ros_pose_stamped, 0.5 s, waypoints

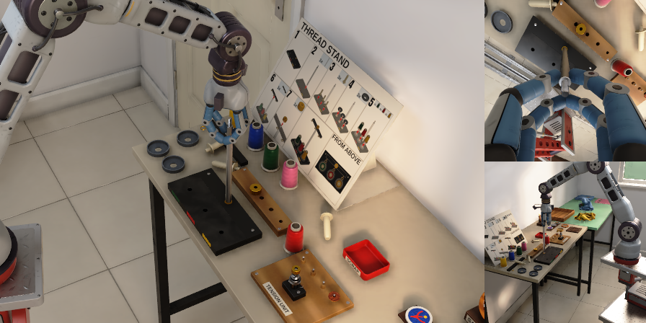R 434 -547 239, 0 -1 -100, -55 -83 1, 7, tips 18 -12 145, 18 11 146, -18 5 143, -18 -4 143. Camera -892 -281 1363, 73 -17 -66, -20 -98 3
pose: {position: {x: 0.4335, y: -0.5468, z: 0.2392}, orientation: {x: 0.958, y: -0.288, z: 0.003, w: 0.004}}
gripper: {position: 0.0070}
thumb: {thumb_x: 0.0182, thumb_y: -0.0115, thumb_z: 0.1455}
index: {index_x: 0.0184, index_y: 0.0114, index_z: 0.1457}
middle: {middle_x: -0.0184, middle_y: 0.0054, middle_z: 0.1427}
ring: {ring_x: -0.0184, ring_y: -0.0042, ring_z: 0.1425}

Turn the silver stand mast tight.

pose: {position: {x: 0.4513, y: -0.5389, z: 0.2400}, orientation: {x: 0.628, y: -0.778, z: 0.004, w: 0.001}}
gripper: {position: 0.0000}
thumb: {thumb_x: 0.0187, thumb_y: 0.0140, thumb_z: 0.1307}
index: {index_x: 0.0194, index_y: -0.0245, index_z: 0.1235}
middle: {middle_x: -0.0184, middle_y: -0.0225, middle_z: 0.1242}
ring: {ring_x: -0.0184, ring_y: 0.0233, ring_z: 0.1241}
